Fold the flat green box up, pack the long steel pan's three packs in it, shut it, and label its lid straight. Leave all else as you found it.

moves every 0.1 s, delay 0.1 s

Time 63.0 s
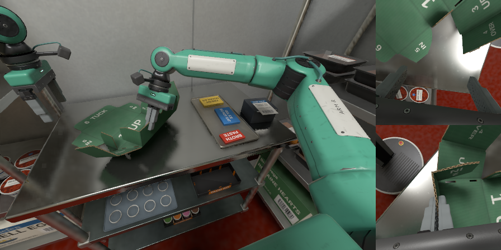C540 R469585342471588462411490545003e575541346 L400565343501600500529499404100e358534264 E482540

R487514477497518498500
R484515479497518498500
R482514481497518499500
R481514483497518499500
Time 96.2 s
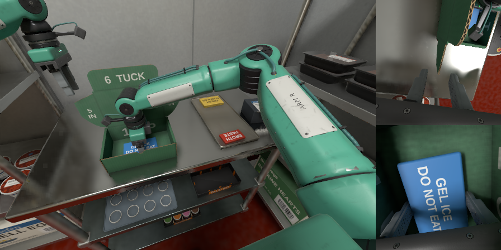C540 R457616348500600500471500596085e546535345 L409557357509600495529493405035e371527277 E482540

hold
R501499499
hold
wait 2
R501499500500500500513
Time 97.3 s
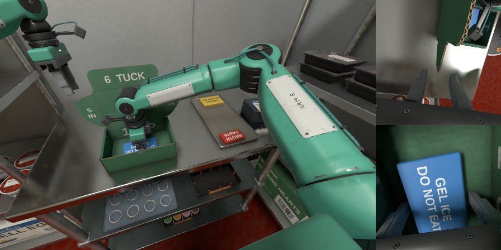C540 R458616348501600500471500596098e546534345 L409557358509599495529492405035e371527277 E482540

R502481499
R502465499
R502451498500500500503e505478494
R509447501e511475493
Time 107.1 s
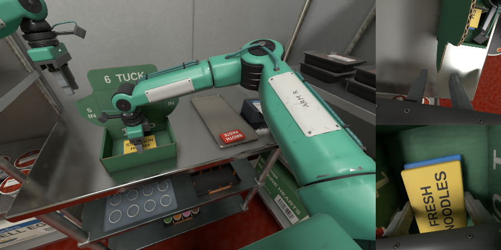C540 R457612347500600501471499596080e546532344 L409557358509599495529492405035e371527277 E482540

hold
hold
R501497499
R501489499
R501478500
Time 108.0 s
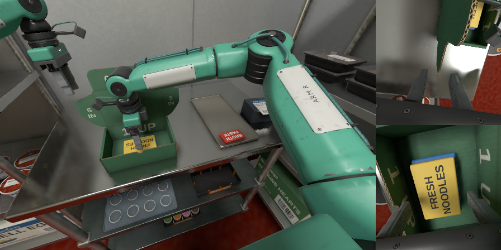C540 R457597347500600501473499596099e548525342 L409557357509599495529492405035e371527277 E482540

R539483508499527500500e535487496
R544495509499531500500
R545500509499531500500
R544499509500531500500
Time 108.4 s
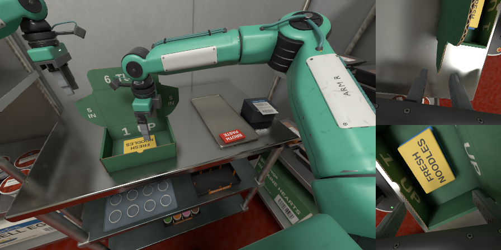C540 R472588351500600500509500600110e563518340 L409557358509599495529492405035e371527277 E482540

R544500509500531499500e536495493
R544500508499531499500e535495491
R544500508499531500500e536497490
R544500509500531500500
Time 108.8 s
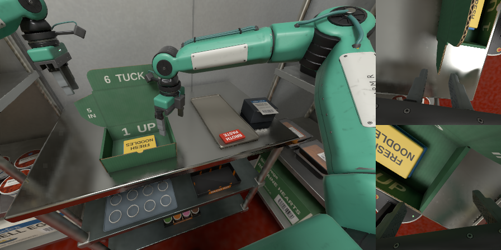C540 R490589354500600500552500585110e580516337 L409557358509600495529493405035e371527277 E482540

R544499509500531499500
R545500509499531499500
R549504509499527500500e538505485
R553508509500522500500e540508483
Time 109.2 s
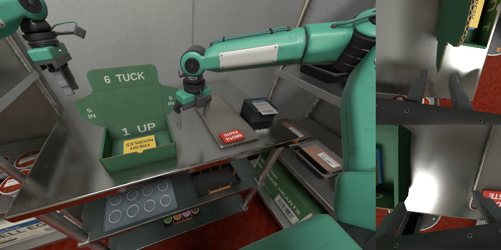C540 R509589358500600499585500553110e596517332 L409557358508600495529492405035e371527277 E482540

R554512508500513500500e541514483
R553516507500505499500
R553519506e540530484
R549518506500499500500e537533484
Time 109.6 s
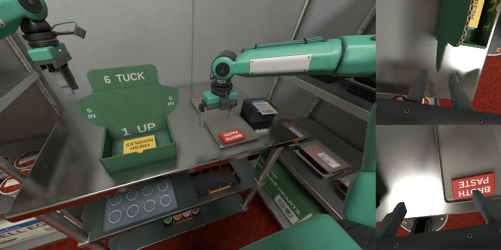C540 R531595362500600499594500533110e614522324 L408557358508600495529493405035e371527277 E482540

R539514504500498500500e526525487
R526508502
R512504500
hold
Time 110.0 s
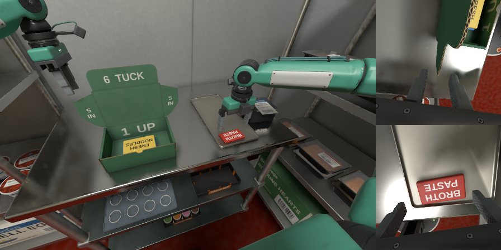C540 R548601364500600499594501535110e627533317 L408556358508600495529493405035e371527277 E482540

hold
hold
hold
hold
R499498500
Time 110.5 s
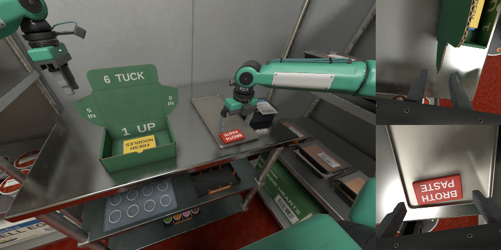C540 R549601364500600499594500535110e628533316 L408557358508600495529492405035e371527277 E482540

hold
hold
hold
R499509497501500500500
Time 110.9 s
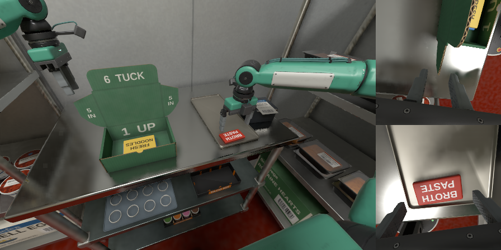C540 R549601364500600499594500535110e627533317 L408557358508600495529492405035e371527277 E482540

R499520497
R499526497501500500500
R499526498
R499521498e500515505
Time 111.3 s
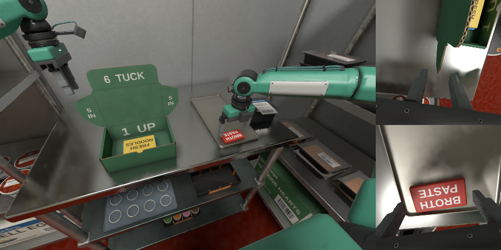C540 R549610364500600500594500535110e627536318 L408556358508600495529492405035e371527277 E482540

R500515498
R500508498
hold
R499499499
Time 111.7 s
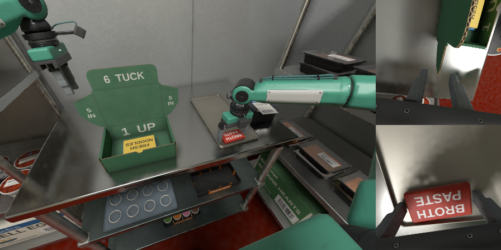C540 R549616363500600500594500535110e627540319 L408556358508600495529492405035e371527277 E482540

R499499499501500501483
hold
R500499499500500500500
hold
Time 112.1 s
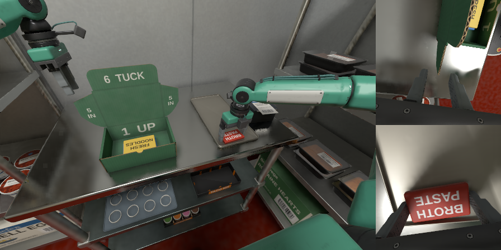C540 R549616363500600501594500535096e628540318 L408556358508600495529493405035e371527277 E482540

hold
hold
R500489499
R498476498
R489462497
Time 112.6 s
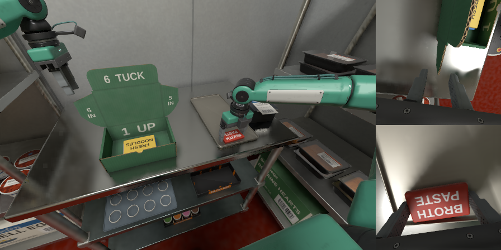C540 R549614363500600500594500535095e628540318 L408556358508600495529492405035e371527277 E482540

R478457495500501500500e483479509
R462462494e472474517
R450472493500501500500e463476523
R445478492500502500500e456478525
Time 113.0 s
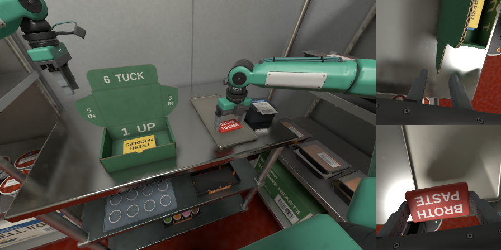C540 R540599362500600501594500534095e622532321 L408556358508600495529493405035e371527277 E482540

R445481492e454479523
R444484490500501500500
R444489488500501500500
R443494487e448489519
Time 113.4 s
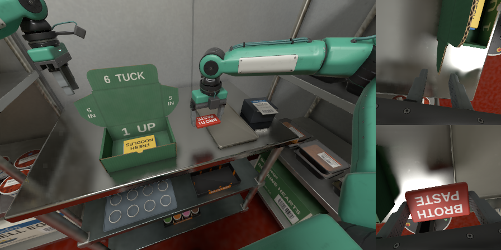C540 R517591360500600501595499532095e604523331 L409557358508600495529492405035e371527277 E482540

R443497487500501501500e447490516
R443497487500501501500e447492513
R444497486e446495511
R444498486e445497508
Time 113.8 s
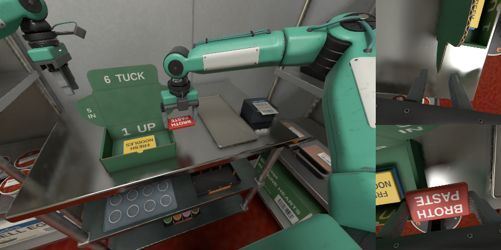C540 R492589355500600501595499531095e582518337 L409557358508600495529492405035e371527277 E482540

R443498486500501501500e444499506
R444499487e444501503
R447503488e446504501
R463519491500500500500e460512503
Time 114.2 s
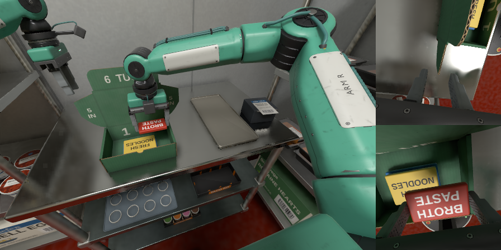C540 R468588350500600500596500530095e558517340 L409557358508600495529492405035e371527277 E482540

R481533495e475517505
R494537498
R500532500
R502523500
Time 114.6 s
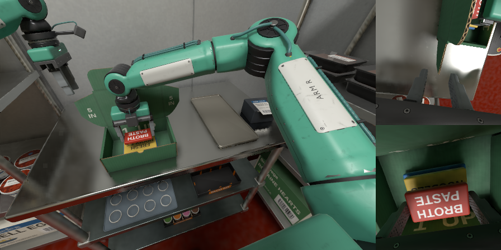C540 R457600348501600500596499530095e546522341 L409557358509599495529492405035e372527277 E482540

R502514499
R501506499
hold
hold
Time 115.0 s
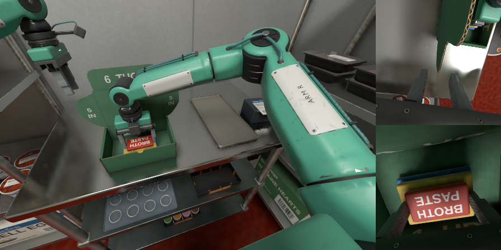C540 R457607348501600500596499530095e545526342 L409557357509600495529493405035e371527277 E482540

hold
R501501499500500501513 L502494500502500501500
R501499499 L502489499503500501500
R502490499 L502490499
R502478499
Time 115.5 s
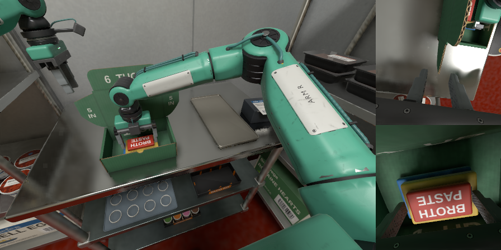C540 R457607348500600501596500529108e545526342 L409554358508600497529495404035e371526276 E482540

R501460499500500500500e503483494
R502449500500498500460e504477491
R508447501500490500460e511479492
R516452503500480500460
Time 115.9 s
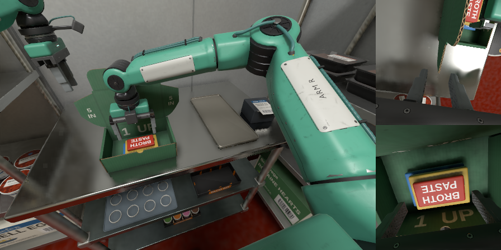C540 R457593348500600500595500531108e547519340 L409554358508600497529495404035e371526276 E482540

R521463506500473500460
R524473507501470500468
R525478507501469500500e522501501
R524479506500468500500e521500500
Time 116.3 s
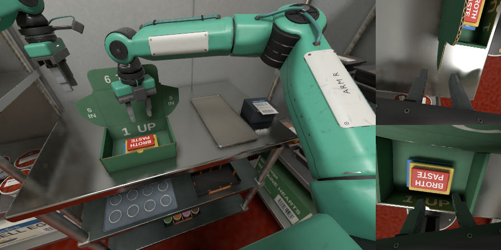C540 R464576350500600501578500562036e557515339 L409554358508600497529495404035e371526276 E482540

R523479506500468500500
R523479506501468500500
R523479507501468500500
R524479507500468499500e517503500
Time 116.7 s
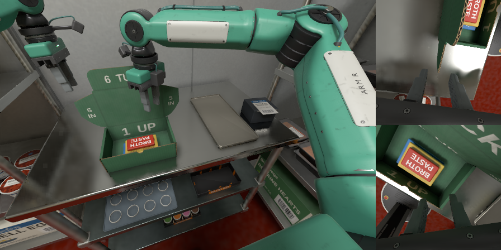C540 R474568353499600500542500591036e566516339 L409554358508600497529495404035e371526276 E482540

R524480507500468499500e516502499
R523480509500469500500e515503499
R522481520500471501500
R520483532499474502500
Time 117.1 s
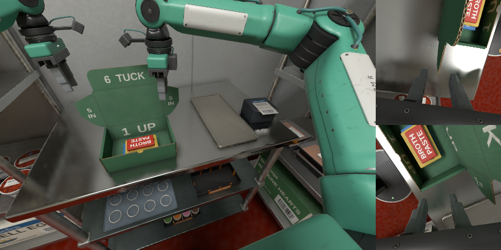C540 R484559357499600500496500600036e574517338 L409554358508600497529495404035e371526276 E482540

R513490544498484503500
R506497550497493503500e487510507
R502500543497498502500e485507505
R501500528498500502500 L500499498
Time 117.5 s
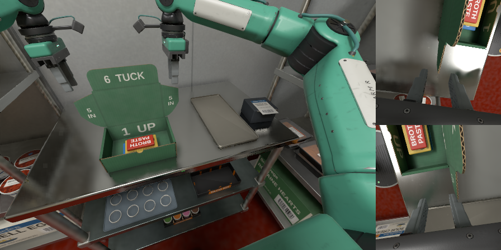C540 R490555374496600495471503596036e574521340 L409554358508600497529495404035e371526276 E482540

R501499513
hold
hold
hold
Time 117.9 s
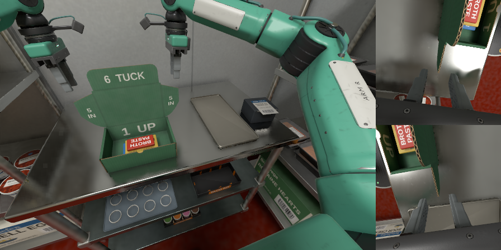C540 R490555382494600493471505596036e572522341 L409554357508600497529495404035e371526276 E482540

hold
hold
R500499499 L501499499
hold
L501499499
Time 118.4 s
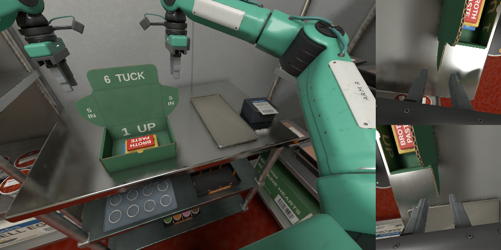C540 R490555382494600494471504596036e572522341 L409554358508600497529495404035e371526276 E482540

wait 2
L501499499
R501499500 L501499500 B499502499
R501499502 L502499501501499500500 B498504498
R501499503 L502499502 B496506498
R501499504500499500500 L502499502 B495507497
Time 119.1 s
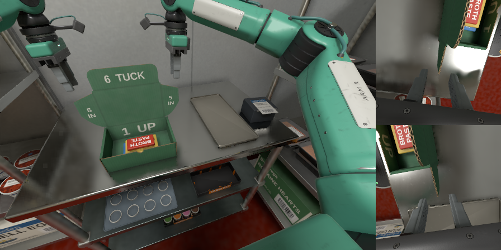C540 R490555383494600493471504596036e572522341 L409554358508600498530496405035e372526276 E482540

R503499506 L503499503500499500500 B495509496
R504499508501499500500 L504499505 B494510495
R503500509 L504500507500499500500 B493511495
R503499509500499500500 L504499506500499500500 B492512495
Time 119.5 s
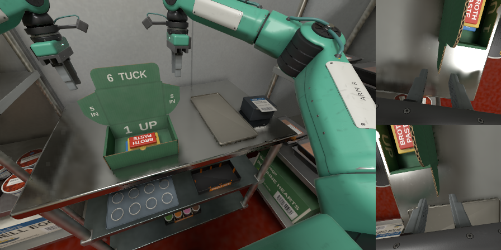C540 R491555386494600494470504595036e571523342 L411554361508600498531496405035e374526278 E482540

R503498509 L505498505500499500500 B492513494
R503499510500499500500 L504499506500499500500 B492514494
R503500510 L504500507500499500500 B492514494
R503499510501498500500 L504499507500498500500 B492514494
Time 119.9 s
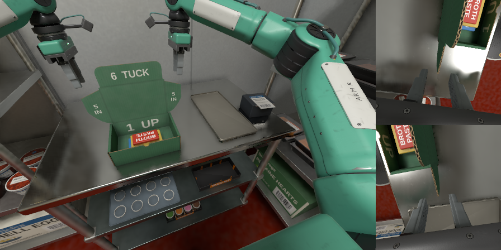C540 R493555391494600493468505595036e569524343 L412554364508600498532495405035e377526281 E482540

R503499510 L505499507 B492513494
R504499509500499500500 L505498506 B493513494
R503499509500499500500 L504499505501499500500 B493512495
R503499508 L504499505 B494511495
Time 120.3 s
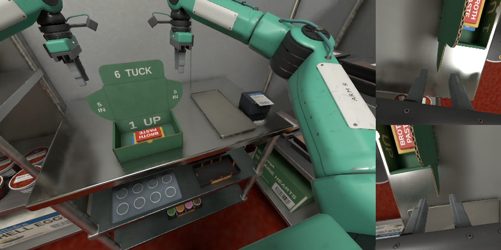C540 R494555396494600493466504594036e567524343 L414553367508600498534495406035e380525284 E482540

R502499506500499500500 L502500504500499500500 B494509496
R502499505 L503499503 B495507497
R501500504 L503499503 B496506498
R502499502 B498504498
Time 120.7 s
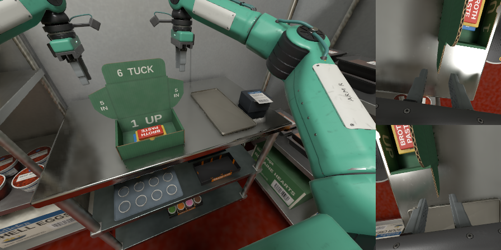C540 R495555399494600493465505594036e565525343 L415554369508600498535495406035e382525286 E482540

L501500500
R501500500
Re496498499
hold
